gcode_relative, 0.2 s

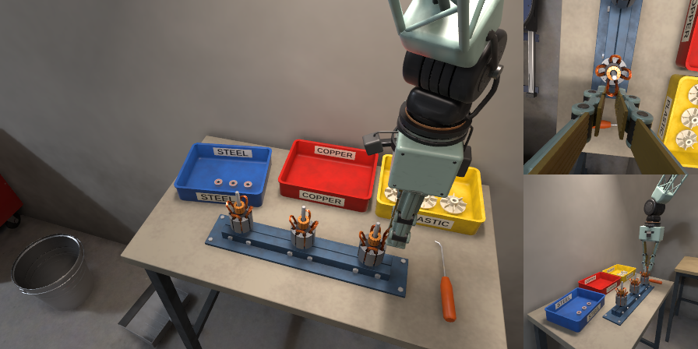R 629 -546 144, 1 -1 -100, 95 -31 1, 17. Base. Camera 212 -343 701, 72 6 -69, 3 -100 -6

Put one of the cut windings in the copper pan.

G91 G1 X0.5 Y-0.1 Z42.3 A0.0 B0.0 C0.0 S0.0
